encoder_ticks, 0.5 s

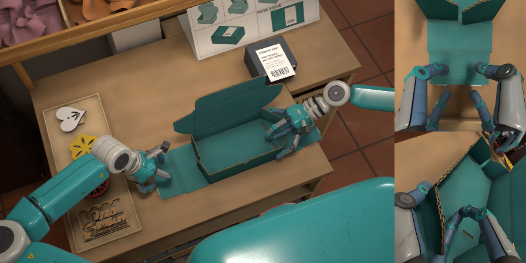R joints 45 57 -65 100 124 -41 16, 411 -118 30, -4 85 -52, 100 4 -1, 126, tips 0 -62 122, 6 0 122, 0 84 117, -3 0 122. L joints 62 68 -73 115 -88 56 -76, 405 206 53, 2 -40 -92, -67 -69 29, 55, tips 0 37 122, 31 0 122, 0 -31 122, -31 0 122. Torso joints 469. Base. Camera -56 225 1168, 43 -13 -89, -33 -94 -2
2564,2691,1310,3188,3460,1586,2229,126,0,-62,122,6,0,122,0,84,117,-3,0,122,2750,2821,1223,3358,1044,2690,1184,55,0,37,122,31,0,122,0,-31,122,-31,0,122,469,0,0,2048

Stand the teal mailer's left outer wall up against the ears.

2563,2691,1310,3188,3460,1587,2229,117,0,-45,124,-6,0,114,0,62,126,10,0,114,2711,2814,1222,3337,1045,2650,1139,64,0,39,123,39,0,123,0,-39,123,-39,0,123,469,0,0,2048
